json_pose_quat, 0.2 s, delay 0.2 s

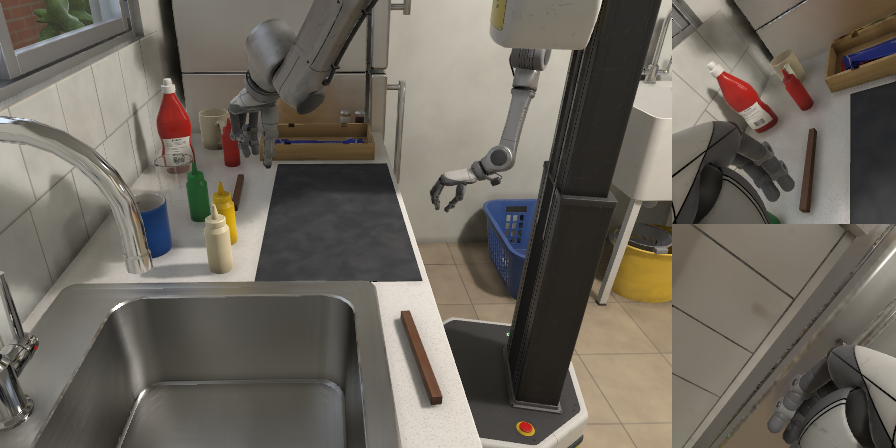R 179 -300 663, 26 0 -97, 97 1 26, 15, tips 16 35 135, 25 66 135, 7 66 135, -11 66 131. L 558 355 1056, 1 -1 -100, -73 69 -1, 53, tips 13 -16 134, 26 -85 136, 7 -86 135, -11 -43 71. Base. Camera 252 1232 1400, 16 -87 -47, -98 -18 0
{"right": {"position": [0.179, -0.300, 0.663], "rotation": [0.094, 0.699, 0.703, 0.092], "gripper": 0.015, "thumb": [0.016, 0.035, 0.135], "index": [0.025, 0.066, 0.135], "middle": [0.007, 0.066, 0.135], "ring": [-0.011, 0.066, 0.131]}, "left": {"position": [0.558, 0.355, 1.056], "rotation": [0.002, -0.395, 0.919, -0.007], "gripper": 0.053, "thumb": [0.013, -0.016, 0.134], "index": [0.026, -0.085, 0.136], "middle": [0.007, -0.086, 0.135], "ring": [-0.011, -0.043, 0.071]}, "base": [0.000, 0.000, 0.000]}

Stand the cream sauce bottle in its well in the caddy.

{"right": {"thumb": [0.016, 0.035, 0.134], "middle": [0.006, 0.066, 0.135], "ring": [-0.011, 0.065, 0.131]}, "left": {"position": [0.570, 0.456, 1.064], "rotation": [-0.001, -0.395, 0.919, -0.002], "index": [0.026, -0.086, 0.136], "ring": [-0.011, -0.044, 0.071]}}
